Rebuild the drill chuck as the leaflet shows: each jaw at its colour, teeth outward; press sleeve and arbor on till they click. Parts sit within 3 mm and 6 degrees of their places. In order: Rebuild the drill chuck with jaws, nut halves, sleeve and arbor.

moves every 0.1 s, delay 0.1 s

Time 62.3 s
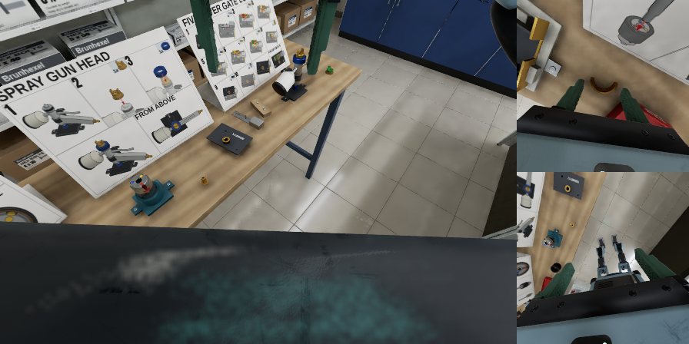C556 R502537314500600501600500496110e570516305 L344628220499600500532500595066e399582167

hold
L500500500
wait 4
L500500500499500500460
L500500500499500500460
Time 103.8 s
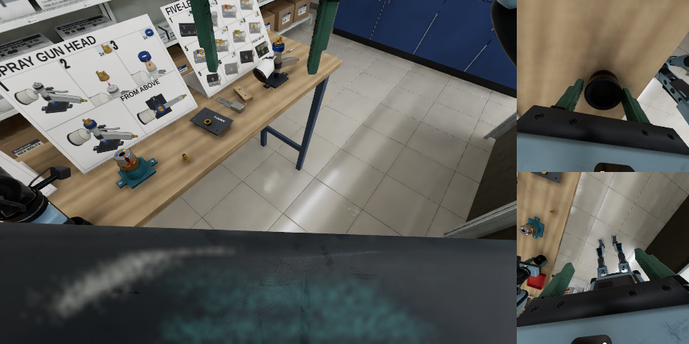C556 R502537314500600501600500496110e570516305 L390628293500600500585500447061e356561225

L500500500500500500490
L500500500500500500490
L500500500500500500490
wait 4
L500488501
L501475504
L506470514500501500500
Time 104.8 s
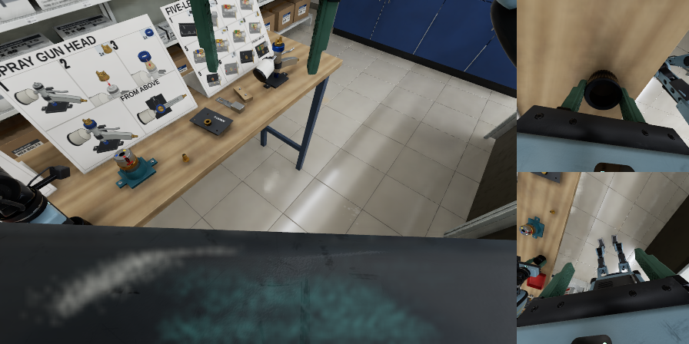C556 R502537314500600501600500496110e570516305 L390626293500600500585501447058e356561225

L511470527500502500500
L514470538500503500500
L515469542500504500500e505431555
L516468544500504500500e514435553
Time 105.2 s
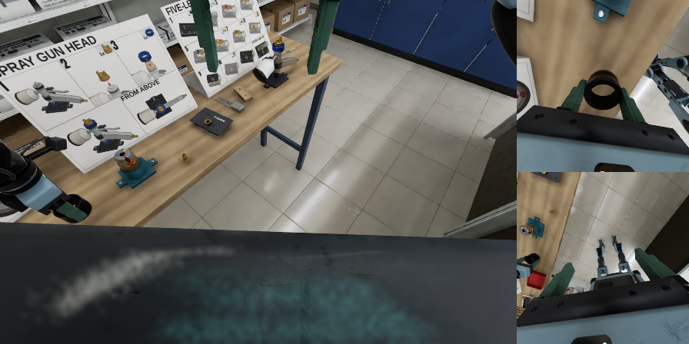C556 R502537314500600501600500496110e570516305 L394613304500600500583500444058e354546239

L518469545500504499500e519448549
L517471544501504499500e521460543
L515477539501504500500e521472535
L511492527501503500500e515485525
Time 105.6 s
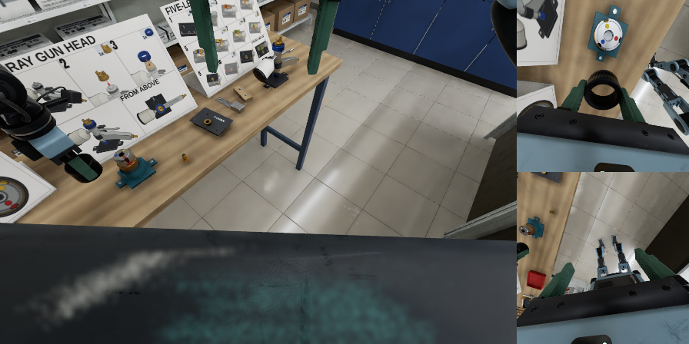C556 R502537314500600500600500496110e570516305 L402600323500600499579499439058e362522261

L505509513500502500500
L501510504
hold
hold
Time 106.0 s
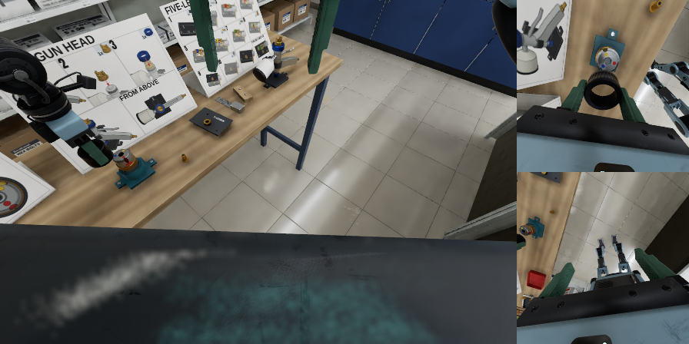C556 R502536314500600501600500496110e570516304 L405600330500600500577500437058e367518268

hold
hold
hold
hold
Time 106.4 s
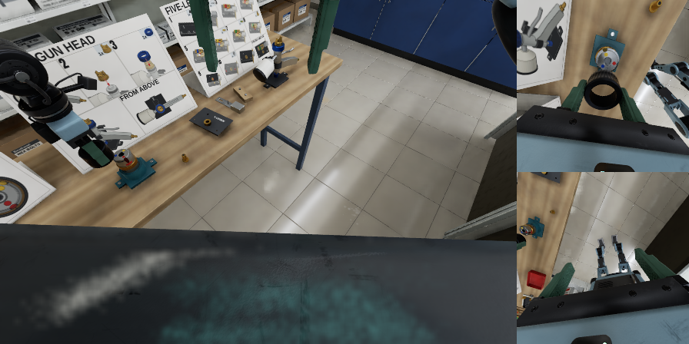C556 R502537314500600501600500496110e570516304 L405600330500600500577500437058e367518269

L507504509
L514509518
L515511519
L512511515500501500500
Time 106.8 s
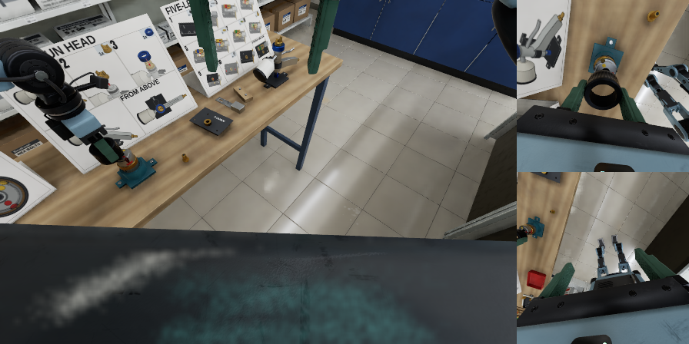C556 R502537314500600501600500496110e570516304 L409603335500600499577500437058e370517274

L506510508
L501511502500500500500
L500513499
L500516500
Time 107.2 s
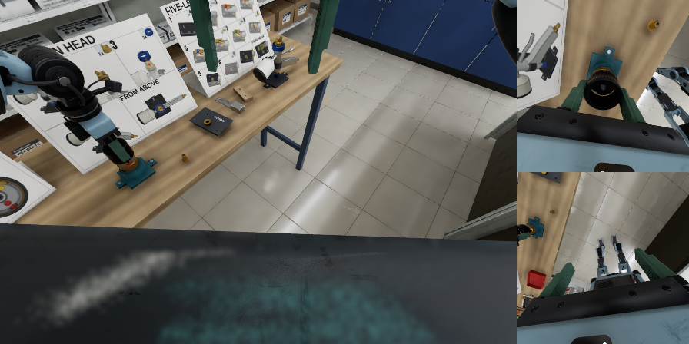C556 R502536314500600501600500496110e570516304 L411608338500600499577499436058e374518280

L500517501
L500516500
L500512499
L500508499
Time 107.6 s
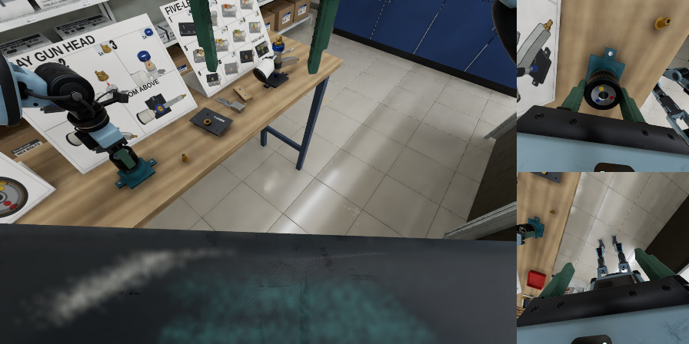C556 R502537314500600501600500496110e570516304 L411615337500600499577499436058e375520282

L500508500
L499511500
L499512500e500509503
L499511500
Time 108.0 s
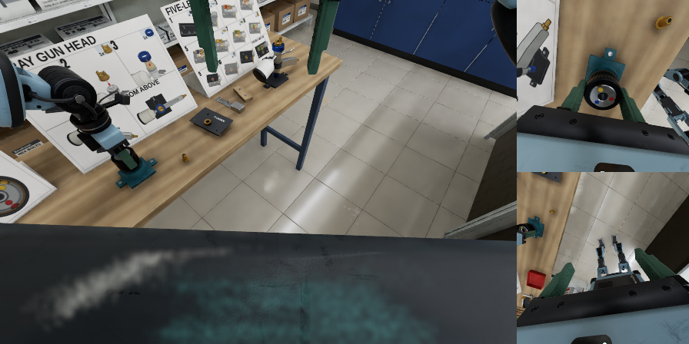C556 R502537314500600501600500496110e569516305 L411616338500600499577500436058e375521284

hold
hold
hold
hold
L499506500
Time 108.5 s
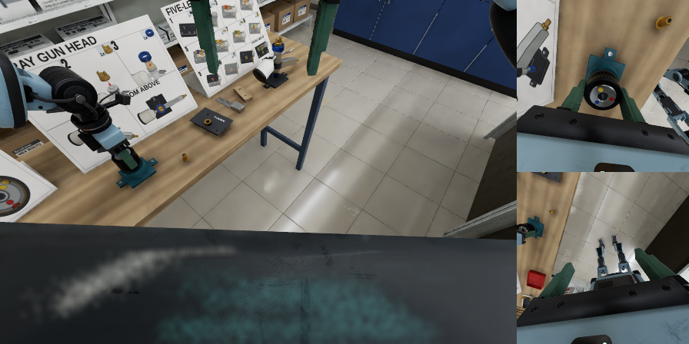C556 R502537314500600501600500496110e570517305 L411616339500600499577499436058e375522284

L499502500
L499498500
L500494500
L500489500
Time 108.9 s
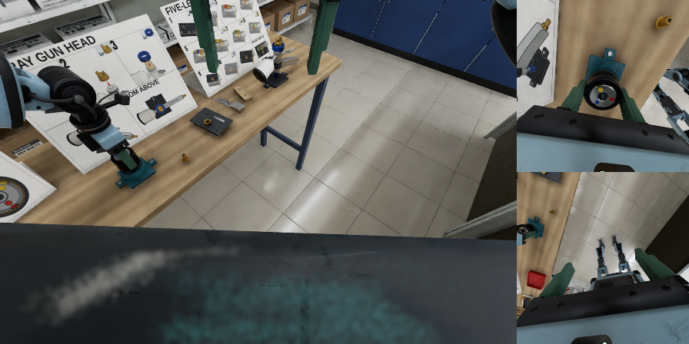C556 R502537314500600500600500496110e570516305 L411616338500600499577499436058e375522282

L500486500
hold
hold
L501495501
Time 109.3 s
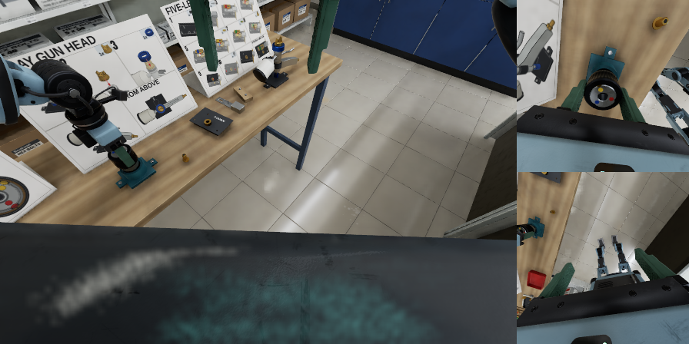C556 R502537314500600501600500496110e570516305 L411613338500600499577499436058e375520282

hold
hold
L500498499
hold
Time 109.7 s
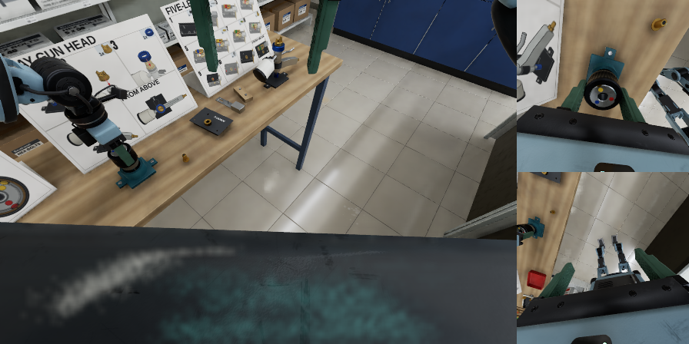C556 R502537314500600501600500496110e570516305 L411612338500600499577499436058e375520282

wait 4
L501498499
hold
hold
hold
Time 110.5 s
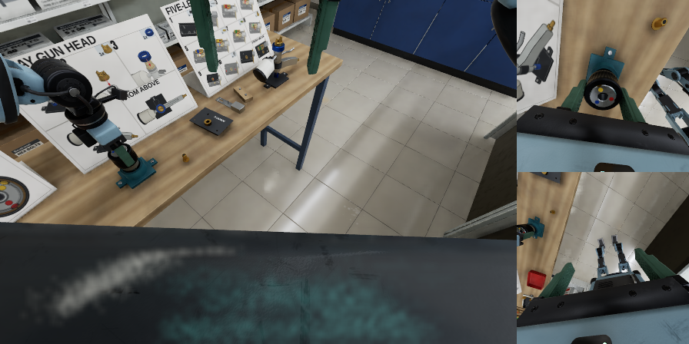C556 R502537314500600501600500496110e570516304 L411613338500600499577499436058e375520282

L501501499
L501506499
L500507500500503500500
L500504500500506501500
hold
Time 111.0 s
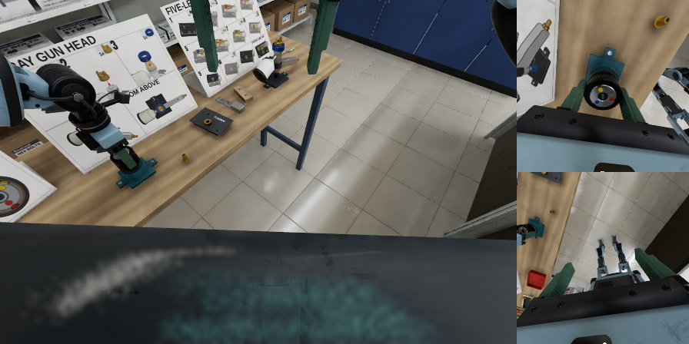C556 R502537314500600501600500496110e570516305 L411616338500600499576499435058e375521283

hold
L500498500
hold
L500501500500500500515
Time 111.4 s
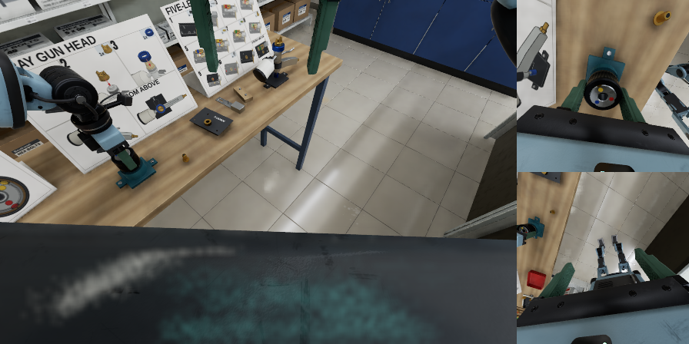C556 R502537314500600501600500496110e570516305 L411616338499600499573500432058e375521283

hold
hold
hold
hold
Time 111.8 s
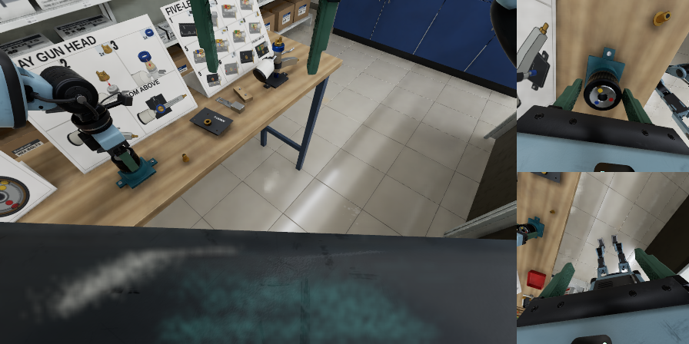C556 R502537314500600501600500496110e570516305 L411616338499600499573500432073e375522283

hold
hold
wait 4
L499487500
L500474500
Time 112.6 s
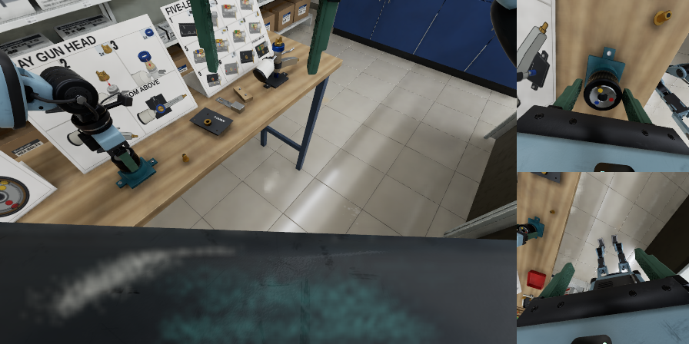C556 R502537314500600501600500496110e570516305 L411616338499600499573500432073e375522283

L503468497
L506466492
L512462484500500499500e493488484
L517458477e491487480
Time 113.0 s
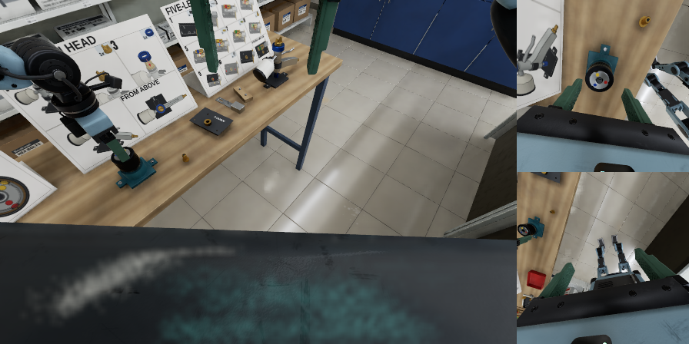C556 R502537314500600501600500496110e570516305 L413601336499600499573500432073e374516279

L519455473e494486482
L521453473
L521455473
L519460474
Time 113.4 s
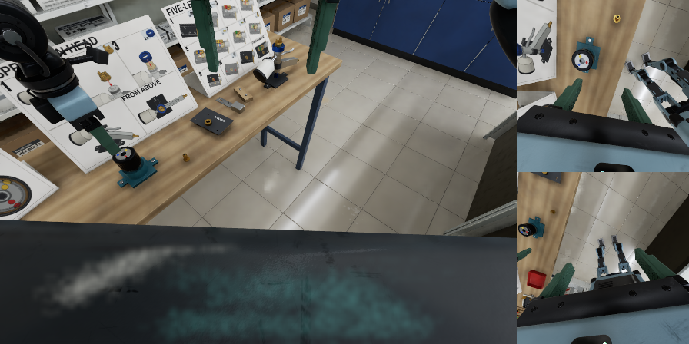C556 R502538315500600501600500496110e570516305 L421582325500600500573500432073e371510271

L515465480
L511474485
L506486492
hold
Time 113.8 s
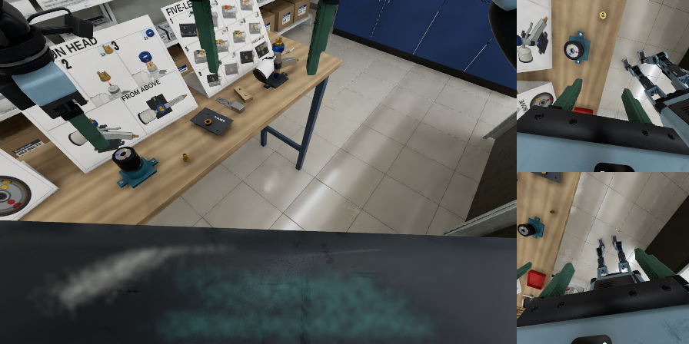C556 R502538315500600501600500496110e570517305 L427569317499600500573501432073e371504265

hold
hold
hold
B501502504
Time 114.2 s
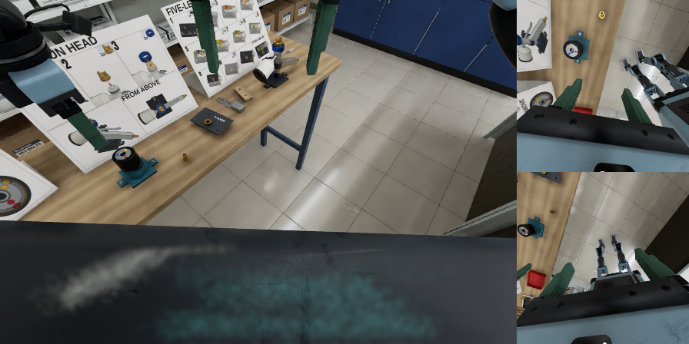C556 R502538315500600501600500496110e570517305 L427568316499600499573500432073e371503265

B504507510
B507512517
B509516524
L498501501 B511520531
